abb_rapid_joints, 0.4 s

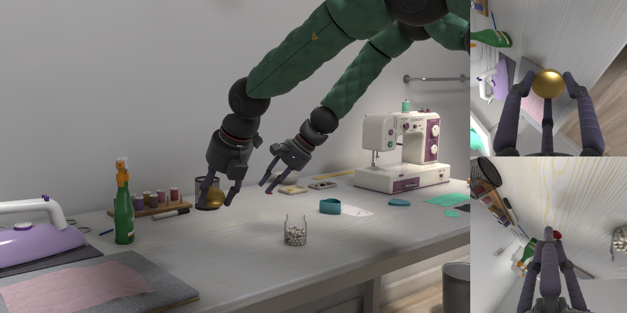R joints 42 45 3 83 60 14 -10, 615 -570 125, 62 -2 -78, -78 5 -62, 24. L joints -22 55 24 54 -8 26 117, 696 -176 193, 35 -39 -85, -93 -9 -35, 54. Torso joints 260. Camera 496 867 455, 14 -98 -17, -99 -15 0
T_ROB_R: MoveAbsJ [42.4,44.6,2.8,83.3,59.6,13.7,-10.5], vmax, fine, tool0;
T_ROB_R: g_MoveTo 23.8;
T_ROB_L: MoveAbsJ [-22.4,55.5,23.6,54.3,-8.4,25.7,116.5], vmax, fine, tool0;
T_ROB_L: g_MoveTo 53.7;
Set_torso [260.3];

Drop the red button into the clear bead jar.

T_ROB_R: MoveAbsJ [45.4,28.4,24.2,87.9,92.0,23.7,-56.1], vmax, fine, tool0;
T_ROB_R: g_MoveTo 18.1;
T_ROB_L: g_MoveTo 42.0;
